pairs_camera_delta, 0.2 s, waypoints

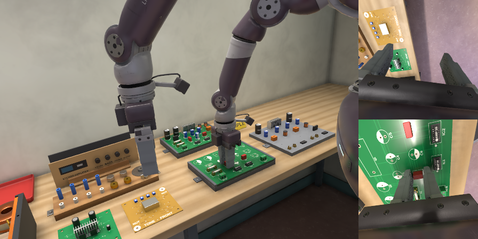R 161 143 841, 11 93 36, 47 27 -84, 24. L -62 73 514, 12 92 36, 15 35 -93, 94. Base. Camera 482, -11 -93 -36

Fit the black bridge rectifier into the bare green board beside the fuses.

R: position x=+1 y=-5 z=-1 rotation rx=+0.0 ry=+0.0 rz=+0.1 grip=+8 | L: position x=+0 y=+0 z=+0 | base forward=+0 left=+0 turn_left=+0.0
